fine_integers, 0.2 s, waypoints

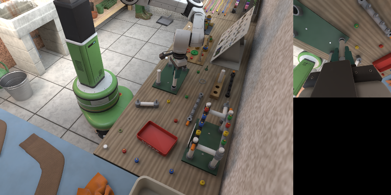R 690 -151 129, 0 0 -100, 71 -71 0, 20. Base. Camera 895 -963 837, -29 61 -74, 90 43 1
69009,-15108,12873,-29000,-12040,40,1983,0,0,0

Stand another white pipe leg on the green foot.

69029,-15103,11738,-29003,-12050,40,1416,12,1,0
